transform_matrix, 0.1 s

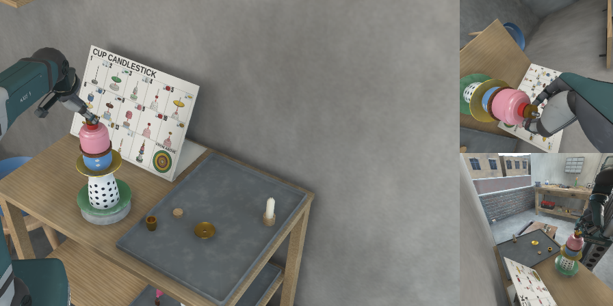R 194 468 318, 54 7 -84, -49 84 -24, 14, tips 15 27 124, 16 67 125, 7 43 71. Base. Camera 422 -650 1121, 8 76 -64, 100 -9 3
matrix: -0.686 -0.490 0.538 0.194 -0.543 0.837 0.071 0.468 -0.485 -0.243 -0.840 0.318; gripper: 0.014; thumb: 0.015 0.027 0.124; index: 0.016 0.067 0.125; middle: 0.007 0.043 0.071
base: 0.000 0.000 0.000

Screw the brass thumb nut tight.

matrix: -0.756 -0.434 0.490 0.194 -0.496 0.868 0.003 0.467 -0.427 -0.241 -0.872 0.318; gripper: 0.000; thumb: 0.016 0.036 0.122; index: 0.017 0.057 0.123; middle: 0.007 0.043 0.068
